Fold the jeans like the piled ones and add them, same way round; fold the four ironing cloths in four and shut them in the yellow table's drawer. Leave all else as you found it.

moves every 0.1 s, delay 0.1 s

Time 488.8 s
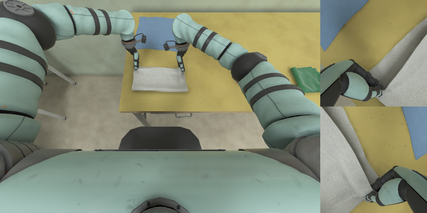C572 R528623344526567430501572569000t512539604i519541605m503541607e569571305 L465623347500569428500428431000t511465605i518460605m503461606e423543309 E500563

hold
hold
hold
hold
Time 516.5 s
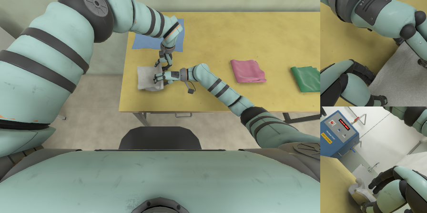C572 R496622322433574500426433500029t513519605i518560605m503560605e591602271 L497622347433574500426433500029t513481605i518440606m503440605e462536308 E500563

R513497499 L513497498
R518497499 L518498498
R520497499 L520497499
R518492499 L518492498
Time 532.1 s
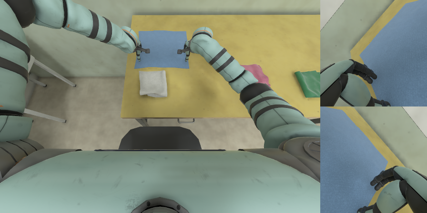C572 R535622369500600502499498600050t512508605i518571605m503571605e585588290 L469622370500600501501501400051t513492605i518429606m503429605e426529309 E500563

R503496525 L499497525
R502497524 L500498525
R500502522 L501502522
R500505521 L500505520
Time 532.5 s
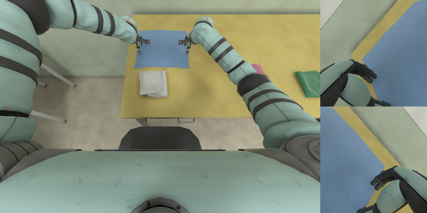C572 R537621381500600502499498600051t512507605i518572605m503571605e580583295 L469621381500600501501501400052t513493605i518428606m503428605e430534310 E500563

R500508517 L499507517
R500509513 L499509513
R499504507 L500505506
hold
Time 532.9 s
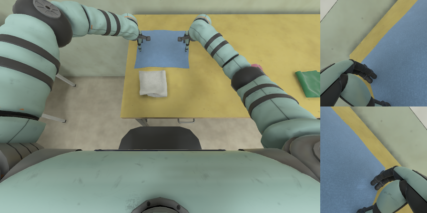C572 R537625389500600502499498600051t512507605i518572605m503571605e573580299 L468625389500600501500501400052t513493605i518428606m503428605e435543310 E500563

L500498498
hold
R500499498
R500500499 L500500498
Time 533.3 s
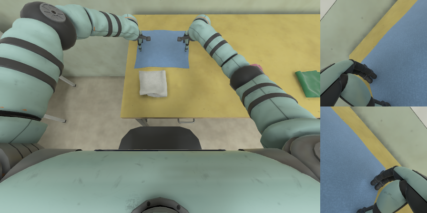C572 R537625390500600502499498600051t512507605i518572605m503571605e572579300 L468626390500600502501502400052t513493605i518428606m503428605e435544311 E500563

R500501499 L500501498
R500501498 L500501498
R500501498 L500501498
hold
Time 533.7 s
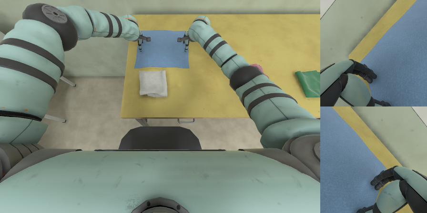C572 R537626390500600502499498600051t512507605i518572605m503571605e572580299 L469626390500600502501502400052t513493605i518428606m503428605e435545310 E500563

hold
L499499498
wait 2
R500500499 L500499498
R500501499 L500501498
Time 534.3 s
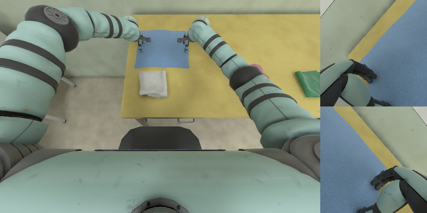C572 R537627390500600502499498600052t512507605i518572605m503571605e572580299 L468627390500600502501502400052t513493605i518428606m503428605e435545311 E500563

R500502498 L499502498
Rt500500499 L499503498
Rt501499499
L500502499
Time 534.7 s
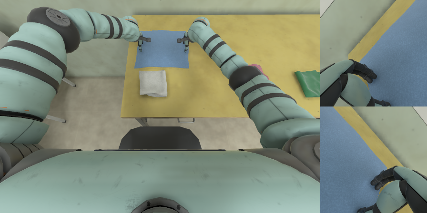C572 R537627390500600502499498600051t512508604i518572605m503571605e571580300 L468627391500600502501502400052t513492605i518428606m503428605e436546311 E500563

hold
L500501498t499501500m500501500
Rm501501500
R500500499t501499501
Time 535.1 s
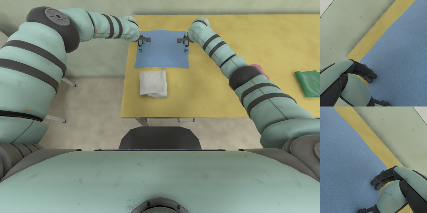C572 R537627390500600502499498600052t512507604i518572605m503571605e571580300 L469627391500600501501501400051t513492605i518428606m503428605e436546311 E500563

hold
Lt500502500
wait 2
Rt501504500i500495500m499495500 Lt500496500i500503500m500505500
Rt500504500 L499502499t500495500
Li500503500m500505500
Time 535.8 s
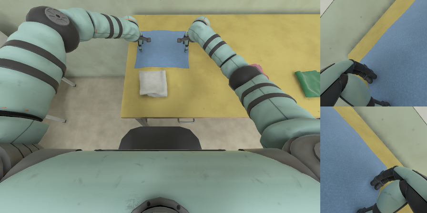C572 R537627390500600502499498600050t512508605i518570605m504570605e571580300 L469627391500600501501501400050t513492604i518429606m503430605e436546311 E500563

R500501499t500505500i500495500m500495500 Li500504500m500505500
Ri500495500m500495500 L500501499t500495500i500504500m500505500
Ri500495500m500495500 Li500505500m500505500
R500502500t501505500i500495500m500495500 L499502500t500495500i500506500m500505500
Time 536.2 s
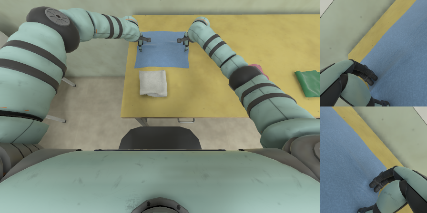C572 R537627390500600502499498600042t512509605i518564605m503564605e572580300 L469627391500600501501501400043t512490604i518434606m503436605e436546311 E500563

Ri500495500m500495500 Lt500495500i500506500m500505500
R500501499t501505500i500495500m500495500 Li500507500m500505500
Rt501505500i500494500m500495500 Lt500495500i500507500m500505500
Rt501506500i500494500m500495500 L500501499t500495500i500507500m500505500
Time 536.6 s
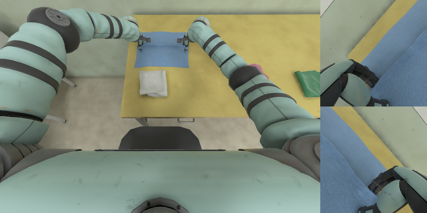C572 R537627390500600502499498600035t512511605i518558605m503559605e571580301 L468627391500600502501502400035t513488605i518441606m503441605e436546311 E500563

R500502500i500494500m500495500 Lt500495500i500507499m500505500
Rt500506500i500494500m500495500 Lt500494500i500508499m500505500
Rt501506500i500494500m500495500 Li500507500m500505500
R501501499t501507500i500494500m500495500 Lt500494500i500505500m500505500
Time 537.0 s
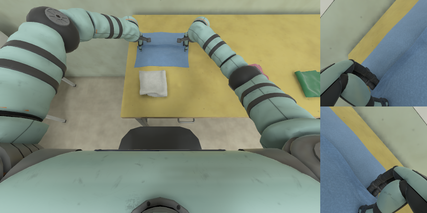C572 R537627390500600502499498600026t512514605i518551606m503553605e571580301 L469627391500600502501502400025t512485605i518449605m504447605e436546311 E500563

Rt501507500i500494500m500495500 Lt500493500i500505500m500505500
Rt500507500i500493500m500495500 Li500506500m500505500
Rt500507500i500493499m500495500 Lt501493500i500506500m500505500
R500502500t500507500i500493499m500495500 Lt501492500i500507499m500505500
